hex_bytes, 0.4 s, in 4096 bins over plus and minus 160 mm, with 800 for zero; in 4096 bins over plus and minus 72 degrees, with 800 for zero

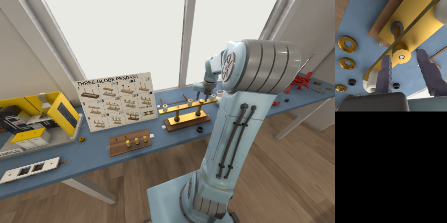R 215 399 521, -1 100 0, -94 -1 35, 36. Base. Camera 1430, 0 69 72, 100 0 0

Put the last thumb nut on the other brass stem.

9FAB325A378482F6C17FB800800800
